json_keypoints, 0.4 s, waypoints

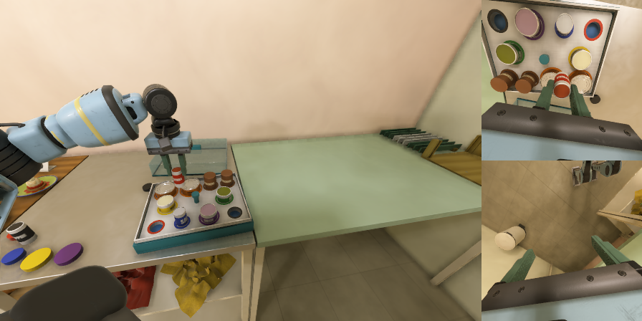R 340 -369 337, 0 0 -100, 0 100 0, 110. L 485 423 145, 1 1 -100, -56 83 0, 31. Base. Head 30 32. Camera 212 44 451, 74 42 -53, 49 -87 0
{"right": {"points": [339.8, -368.9, 456.6, 339.7, -433.7, 336.5, 339.6, -303.7, 336.7]}, "left": {"points": [484.4, 422.5, 264.6, 471.0, 444.2, 144.6, 499.4, 402.1, 144.6]}, "base": [0.0, 0.0, 0.000], "head": [0.516, 0.562]}

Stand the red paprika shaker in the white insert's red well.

{"right": {"points": [339.6, -368.9, 456.8, 339.6, -433.7, 336.7, 339.5, -303.7, 336.8]}, "left": {"points": [387.2, 404.7, 253.5, 373.6, 424.5, 133.6, 400.4, 384.8, 133.5]}, "base": [0.0, 0.1, 0.000]}
